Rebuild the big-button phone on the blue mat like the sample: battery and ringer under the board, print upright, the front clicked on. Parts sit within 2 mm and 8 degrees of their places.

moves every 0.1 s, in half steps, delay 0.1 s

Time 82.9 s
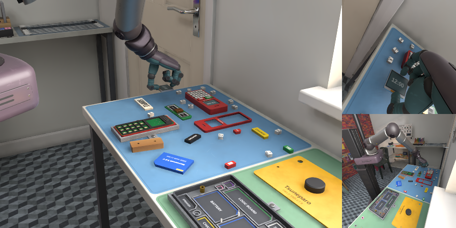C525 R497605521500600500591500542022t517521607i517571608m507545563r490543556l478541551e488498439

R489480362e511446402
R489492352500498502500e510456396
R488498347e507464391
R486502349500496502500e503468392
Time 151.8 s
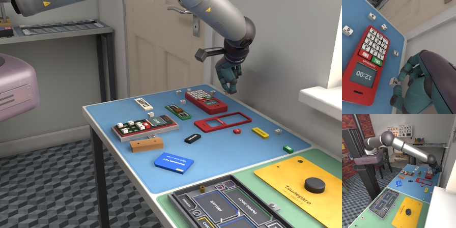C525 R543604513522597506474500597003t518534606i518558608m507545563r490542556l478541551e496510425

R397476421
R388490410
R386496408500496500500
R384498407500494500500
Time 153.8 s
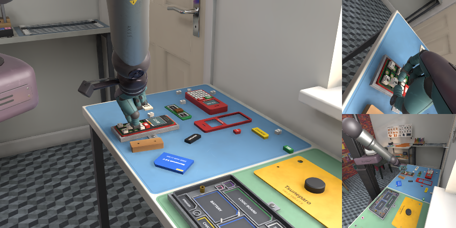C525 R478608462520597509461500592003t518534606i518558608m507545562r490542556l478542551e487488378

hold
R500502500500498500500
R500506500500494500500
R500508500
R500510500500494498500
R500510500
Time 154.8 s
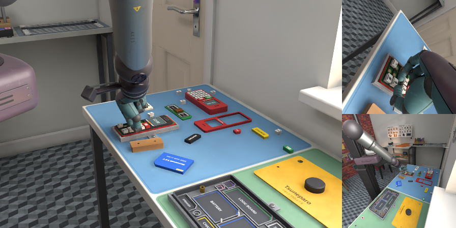C525 R478610463521597510458500591003t518534606i518558608m507545562r490542556l478542551e488491378

hold
hold
hold
hold
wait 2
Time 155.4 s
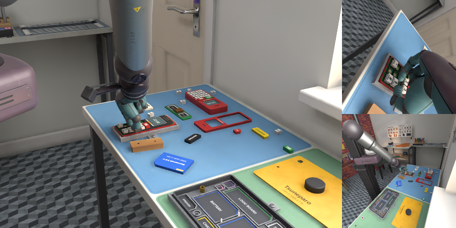C525 R478610463521597510458500591003t518534606i518558608m507545562r490542556l478542551e488491378

hold
Ri501496498r500501499
Rt500501499i500498499r500501500
Rt500499500i500501500r500499500
Rt500497500i500503500r500499500
Rt500496501
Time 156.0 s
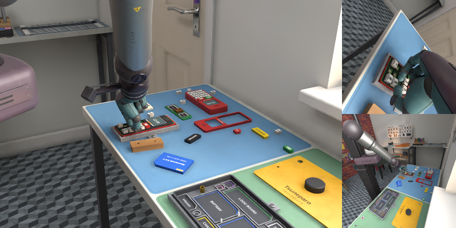C525 R478610463521597510458500591003t518534606i518558608m507545562r490542556l478542551e488491378

Rt500499500i500504500m500499505r500498502l500500502
Rm500498507r500499506l501498505
R498496500m500499508l500499503
R498488500m500500506r500500503l501498504
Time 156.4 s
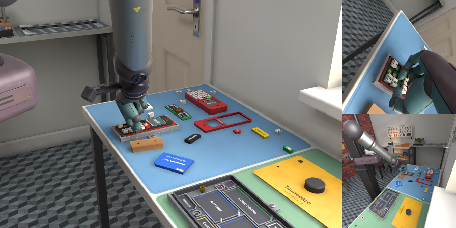C525 R478610463521597510458500591007t518531606i518562608m507543567r490540559l478541554e488491378

R498472500i500500499m500501504r500500502l501499504
R502454500t499498500i499501499r500500502l501499503
R518448502500508502500m500500501r500500502l500500502
R540452503500520502500r500500502
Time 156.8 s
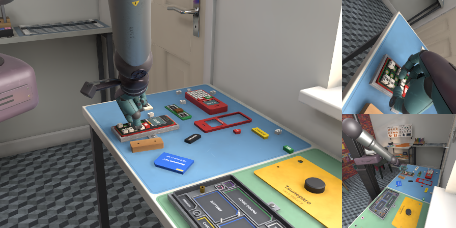C525 R478607463521597510458500591007t518531606i518563607m507544573r490540563l479539558e487488378

R576466508497540503500r500500502
R612480512497562503500m499500501
R638492516497582503500
R648498518496598501500e499462590
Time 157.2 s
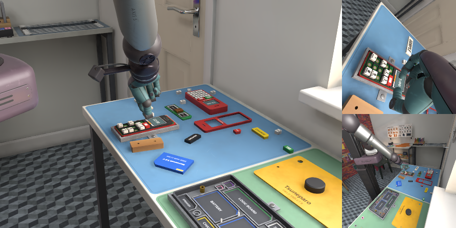C525 R488600463520598505474500597009t517529606i518564607m506544574r490540566l478539559e484481379

R650498519497606497500e497458620
R650498517496608493500e490458648
R644498515494606488500e484464665
R641498512495602486500
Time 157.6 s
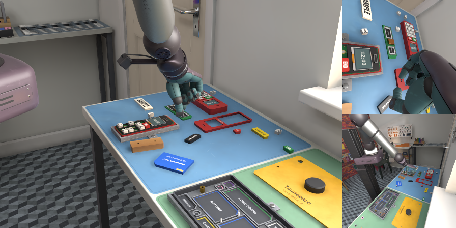C525 R512601465519598492529503596009t517529606i518564607m506544574r490540566l478539559e484475395

R638496514495586485500
R641496512495566486500
R645494513496540489500
R645496513497520493500
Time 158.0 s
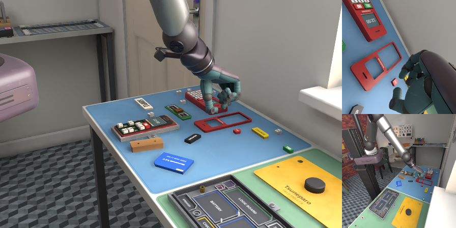C525 R535601467517596480572501570009t517529606i518564607m506544574r490540566l478539559e481473421

R633500511
R617506509
R588516502
R563528494
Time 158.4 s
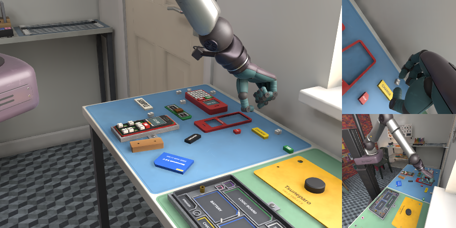C525 R557601468518596477578501563009t517529606i518564607m506544574r490540566l478539559e480480437

R538530488
R521526489
R510516492
hold
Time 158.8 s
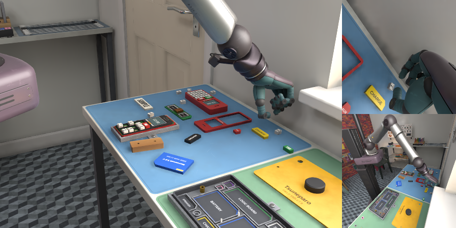C525 R566605467518596477578500563009t517529606i518564607m506544574r490540566l478539559e483487440

hold
hold
R503506497
R508514494
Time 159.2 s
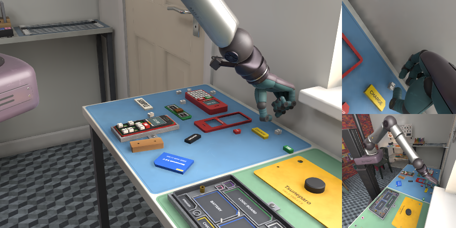C525 R566607467518596477577500563009t517529606i518564607m506544574r490540566l478539559e484488439

R513522489
R513526487
R513524489
R511522488
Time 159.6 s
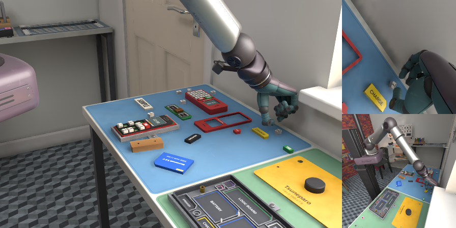C525 R568610466518596477577500563009t517529606i518564607m506544574r490540566l478539559e486491438

R508516494
R505514495
hold
R500506498
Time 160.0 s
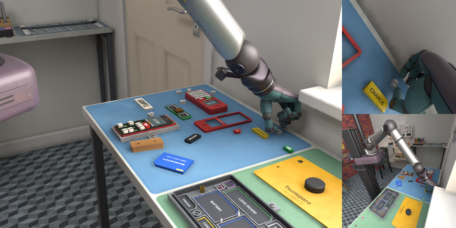C525 R570613464518596477577500563009t517529606i518564607m506544574r490540566l478539559e488495437

hold
hold
hold
Rt500505500i500496500
hold
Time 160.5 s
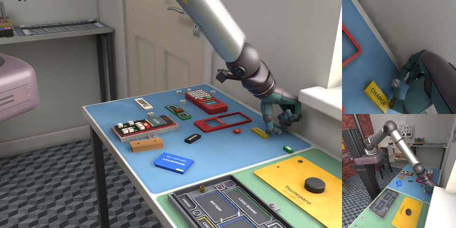C525 R570614464518596477577500563009t517529606i518564607m506544574r490540566l478539559e488496436

Ri501495500
Ri501495500
Rt500501500i500495500
Rt501499499i500499499
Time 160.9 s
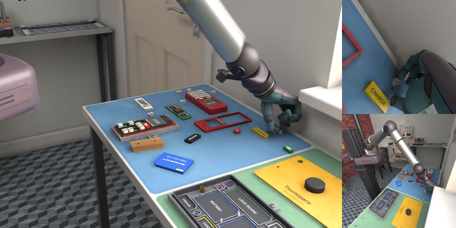C525 R570614464518596477577500563003t517534606i519559608m506543574r490540566l478539559e488496436

Rt501502498i500498498m500500497r500500498l500500498
Rt501503498i501497498r500500497l501500497
Rt501505498i501496498m501500497r500500497
Rm500500497r500500497l501501498
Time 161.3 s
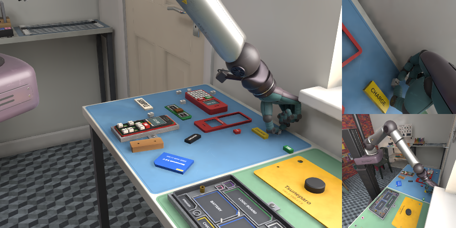C525 R570614464518596477577500563003t518533606i518559607m506544572r490540564l479539558e488495436

Rm500500497r500500497l501500498
Rt500504498m500500497l500500498
Rm500500497r500500497l500500498
hold
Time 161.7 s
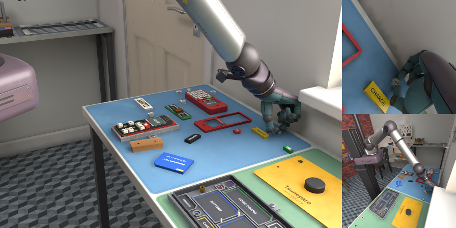C525 R570614464518596477577500563003t518533606i519559608m506544567r490540560l479540554e488495436

Rm500500497r500501497l500501498
R496494501
R491484504
R479464510m500501498r500501499l500501499
R465444517
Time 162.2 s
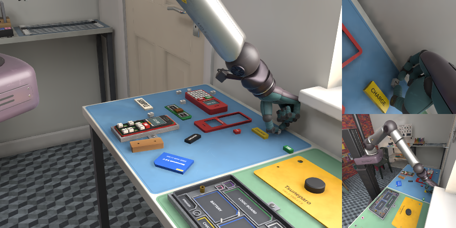C525 R570613464518596477577500563003t518533606i519559608m506544565r490541557l478541552e488495437

R442432521
R419434522r499501499e459418492
R392450516e472422461
R373468507e481430442
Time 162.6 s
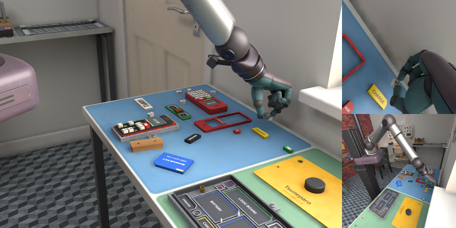C525 R563604468519596477577500563003t518533606i519559608m506545563r490542556l478542551e483485438

R360484500e487444440
R359492498502504500500e486456454
R359496496506530501500e479464483
R364496495512560503500
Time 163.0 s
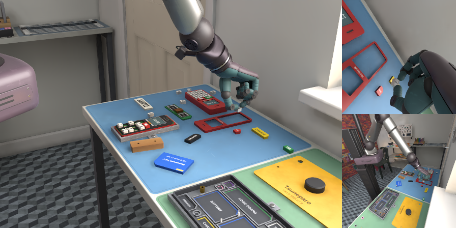C525 R542600469519596477578500563003t518533606i519559608m506545563r490542556l478542551e480475428

R371498497516590504500
R379498498518610504500e468492558
R378500496513624505500e473504562
R370500494508632508500
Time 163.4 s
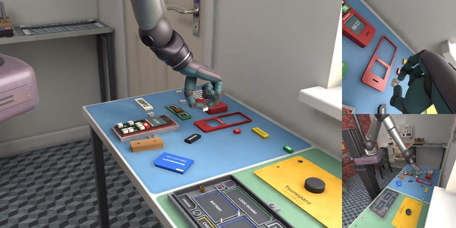C525 R521600469509598480596497527003t518533606i519559608m506545563r490542556l478542551e475471432

R360502492502636511500
R354500493497636514500
R348502493491630514500
R345502495489620514500
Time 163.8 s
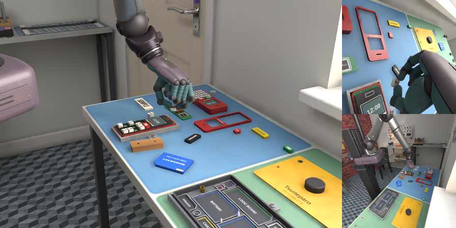C525 R500600469492598484590501456003t518534606i519559608m506545563r490542556l478542551e473473441

R357508495487600513500
R380516497487578511500
R418530497490552508500
R453540499495530505500
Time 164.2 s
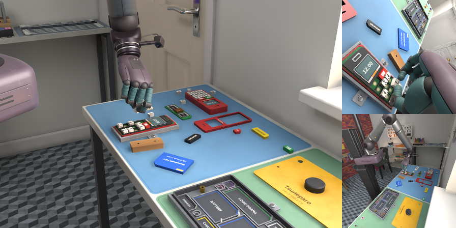C525 R476601468477597488550501413003t518534606i519559608m506545563r490542556l478542551e473478447

R480538499
R492528498
R499516498
hold
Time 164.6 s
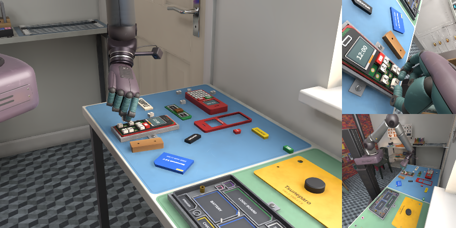C525 R470607468473596489539500408003t518534606i519559608m506545563r490542556l478542551e475483450

hold
hold
hold
R500502500
R500504500500502500500
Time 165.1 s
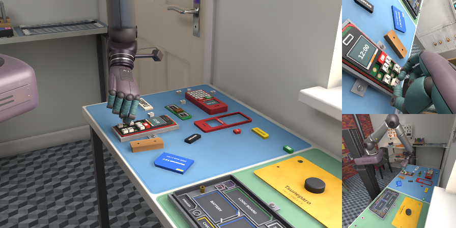C525 R470608468473596489538500408003t518534606i519559608m506545563r490542556l478542551e475484450

R500508500
R500510498
R500510498500502500500
R500508498
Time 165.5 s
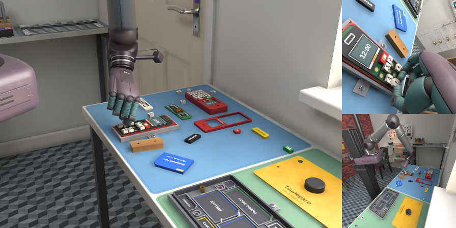C525 R470609468473596489538500407003t518534606i519559608m506545563r490542556l478542551e475485450

hold
hold
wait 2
Rt500502499i500498499
Rt500500499i500499500
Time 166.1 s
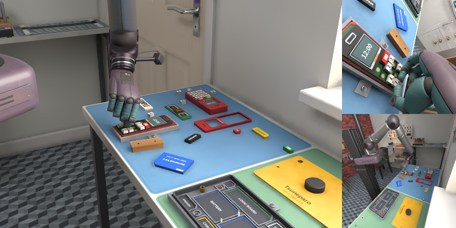C525 R470610468473596489537500407003t518534606i519559608m506545563r490542556l478542551e476486451

Rt500498500i500502500
hold
Ri500503500m500500502r500499501l500499501
Rm500499506r501497503l500498504
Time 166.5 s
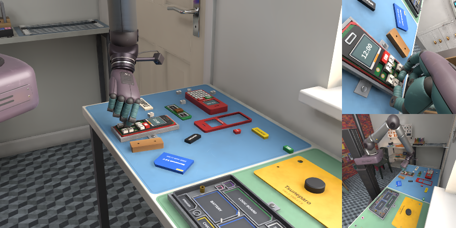C525 R470610468473596489537500407005t518532606i519560608m506545563r490542556l478542551e476486451

R499496498m500500506r500499506l500499503
R499490498m500500506r500500505l501498503
R499476498m500500505r500499503l501498503
R500460498m500499504r500500502l501499503
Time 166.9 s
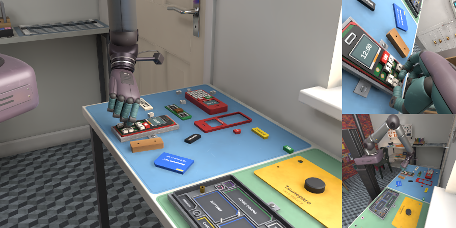C525 R470610468473596489537500407006t518532606i519562608m506544570r490540561l478540555e475486451

R513450497502494500500i499501500r500501503
R534450496506486499500r500501503l501500502
R568462489511470498500m500500501r500500502
R607476482515452495500l500500501
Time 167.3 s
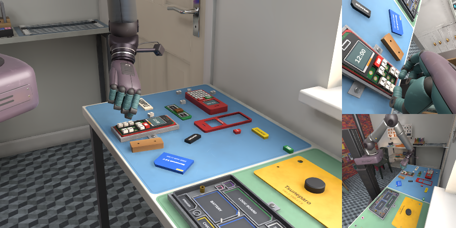C525 R472603468473596489539501408006t518532606i518563608m506543573r490541565l479538558e474480447

R633490474520434494500l500501501
R649494467522422493500
R653498460524416493500
R652498455523410491500
